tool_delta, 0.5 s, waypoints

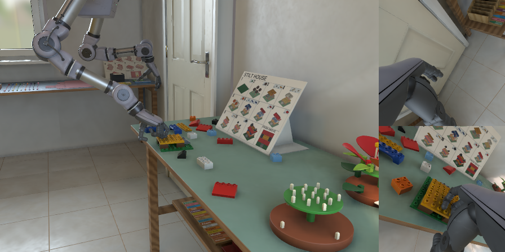R -139 401 1254, 3 100 1, 99 -3 12, 30, tips 15 15 109, 24 77 108, 5 43 74, -11 40 66, -27 38 60. L -248 278 1980, -49 85 19, -87 -47 -14, 96, tips 15 12 123, 26 -105 124, 5 -106 125, -16 -106 122, -39 -101 104. Base. Camera 428, 0 26 97, 100 0 0

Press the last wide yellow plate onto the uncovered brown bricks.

R500494488504499500501t500500500i500501506m500500500r500500500l500500500 L498502501500500500500l500499499 B500500500
